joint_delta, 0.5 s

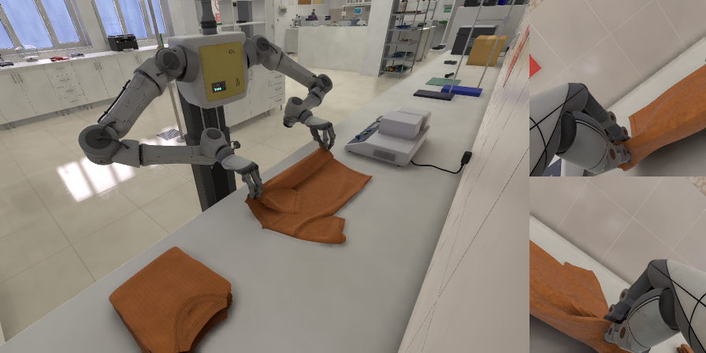R joints 25 63 -65 126 -20 -63 93, 572 -247 75, 46 2 -89, 89 3 46, 1, tips 16 38 135, 25 54 136, 8 56 138, -11 51 132. L joints 34 53 -76 128 -21 -82 95, 558 173 74, 46 1 -89, -89 -3 -46, 0, tips 17 -42 135, 27 -55 136, 5 -55 136, -11 -52 132. Torso joints 814. Base. Camera 1075 -676 571, -61 57 -55, 70 71 -4

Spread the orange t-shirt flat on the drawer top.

R449490478492418499533499t507549473i492473486m497482489r500500500 L457495465493431497527500t507454473i490527485m500515492r500500500 B500500500
